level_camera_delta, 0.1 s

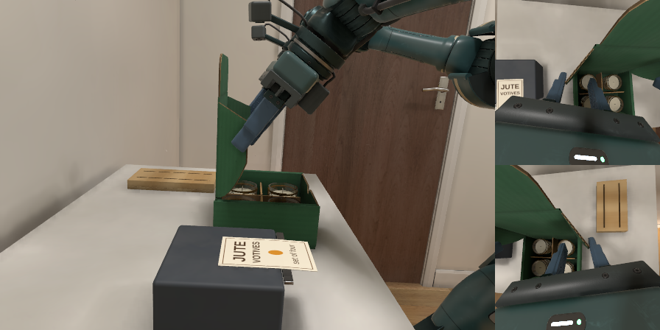R 9 80 676, -57 81 -12, -20 0 98, 41. L 4 81 483, -57 81 14, 24 0 97, 41. Base. Camera 243, 1 24 97, 100 -5 0

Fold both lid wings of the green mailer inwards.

R506500489500513500495 L506500511500487500495 B500500500
